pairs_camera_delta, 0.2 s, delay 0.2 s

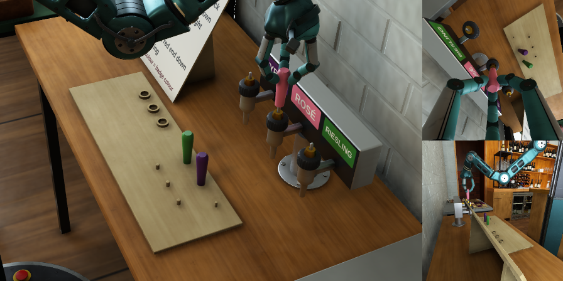R 132 -120 1255, -5 75 66, -82 -40 40, 18, tips 0 -17 151, 15 9 151, -15 8 151. Base. Camera 1010, 4 -75 -66

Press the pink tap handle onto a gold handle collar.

position x=+0 y=+5 z=+5 rotation rx=+0.0 ry=+0.0 rz=+0.0 grip=-15 thumb thumb_x=+0 thumb_y=+26 thumb_z=-15 index index_x=-33 index_y=-18 index_z=-24 middle middle_x=+32 middle_y=-17 middle_z=-25 | base forward=+0 left=+0 turn_left=+0.0
